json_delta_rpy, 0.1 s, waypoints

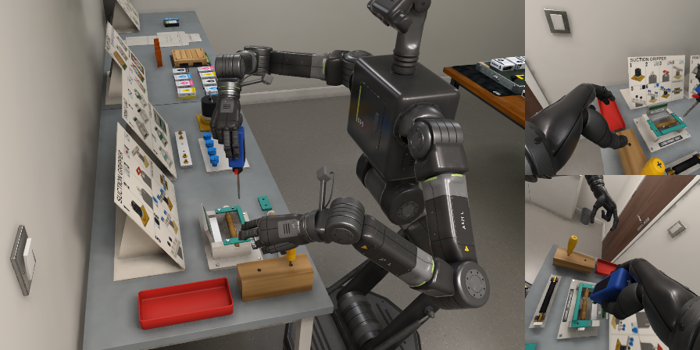R 438 -32 302, -4 7 -100, 35 94 5, 36, tips 15 20 124, 24 71 125, 6 71 125, -10 43 56, -22 42 51. L 428 268 261, 10 -67 -74, -99 -1 -12, 76, tips 15 -1 124, 24 -92 126, 6 -92 125, -10 -40 66, -22 -39 59. Base. Camera 643 1067 964, -21 -81 -55, -97 24 2

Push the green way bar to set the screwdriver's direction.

{"right": {"position": {"x": 1.7, "y": 1.0, "z": -1.6}, "rotation": {"roll": 0.1, "pitch": 0.1, "yaw": 0.6}, "grip": 0.22, "thumb": {"thumb_x": 3.9, "thumb_y": 38.7, "thumb_z": -14.1}, "index": {"index_x": -2.5, "index_y": -20.8, "index_z": -6.2}, "middle": {"middle_x": -0.8, "middle_y": -18.9, "middle_z": -7.2}, "ring": {"ring_x": -0.3, "ring_y": -0.5, "ring_z": 0.1}, "little": {"little_x": 0.9, "little_y": -1.3, "little_z": 1.4}}, "left": {"position": {"x": -1.8, "y": -80.8, "z": -13.3}, "rotation": {"roll": -8.8, "pitch": 2.6, "yaw": -0.9}, "thumb": {"thumb_x": 0.1, "thumb_y": 0.1, "thumb_z": 0.0}, "index": {"index_x": 0.1, "index_y": -0.2, "index_z": 0.0}, "middle": {"middle_x": 0.0, "middle_y": 0.2, "middle_z": 0.0}, "ring": {"ring_x": 0.0, "ring_y": -0.1, "ring_z": 0.2}, "little": {"little_x": 0.4, "little_y": 0.0, "little_z": 0.7}}, "base": {"forward": -0.1, "left": 0.3, "turn_left": 0.0}}
